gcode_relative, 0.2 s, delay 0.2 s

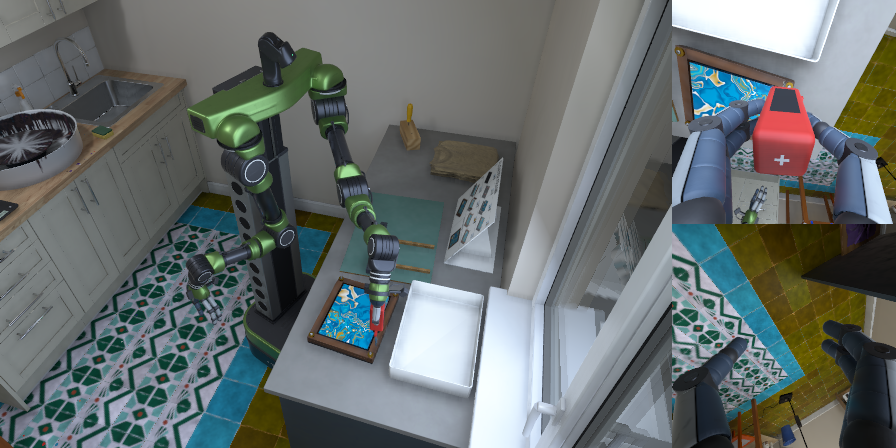R 44 -497 -4, 32 -13 -94, 95 0 32, 84, tips 0 -51 146, 12 50 147, -12 50 147. L 648 -280 238, -1 0 -100, 45 -89 -1, 35, tips 0 26 144, 12 -27 146, -12 -27 147. Base. Camera 1133 -1055 1443, -47 57 -67, 79 61 -3

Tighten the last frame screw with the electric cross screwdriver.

T1 G91 G1 X0.0 Y0.0 Z0.0 A0.0 B0.0 C0.0 S84.2
T2 G91 G1 X0.1 Y0.3 Z0.0 A0.0 B0.0 C0.0 S20.3
